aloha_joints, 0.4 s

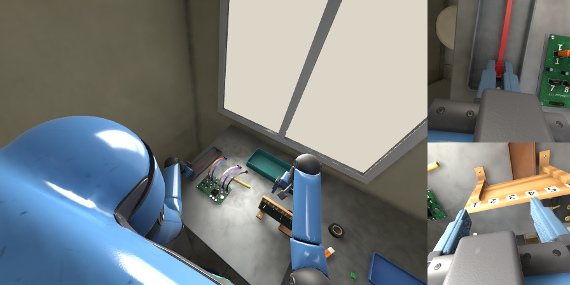R joints -29 29 84 0 -114 29, 531 36 232, 0 0 -100, 0 -100 0, 94. L joints 50 10 71 24 -64 -58, 449 523 25, 48 -1 -88, -1 -100 0, 13. Torso joints 815. Base. Camera 91 51 920, 52 44 -74, 65 -76 0
[0.866, 0.170, 1.243, 0.420, -1.117, -1.007, 0.14, -0.509, 0.514, 1.473, 0.000, -1.987, 0.509, 1.00, 0.815, 0.000, 0.000, 0.000]

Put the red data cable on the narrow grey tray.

[0.866, 0.170, 1.243, 0.420, -1.117, -1.008, 0.32, -0.509, 0.514, 1.473, 0.000, -1.987, 0.509, 1.00, 0.815, 0.000, 0.000, 0.000]
